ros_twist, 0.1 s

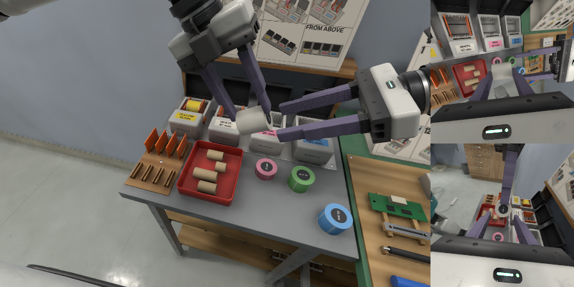R 447 -54 174, 5 86 -50, 100 -6 0, 66. L 452 18 186, -2 -50 -87, -5 -87 50, 56. Base. Head 12 49. Camera 147 17 426, 65 14 -75, 21 -98 0

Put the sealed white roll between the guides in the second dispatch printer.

right_twist: {linear: {x: 0.001, y: 0.012, z: -0.054}, angular: {x: -0.63, y: 0.04, z: -0.01}}
right_gripper: {position: 0.066}
left_twist: {linear: {x: 0.191, y: 0.056, z: -0.088}, angular: {x: 0.55, y: -0.15, z: 0.01}}
left_gripper: {position: 0.045}
cmd_vel: {linear: {x: 0.000, y: 0.000}, angular: {z: 0.00}}
head: {pan: 0.00, tilt: 0.00}
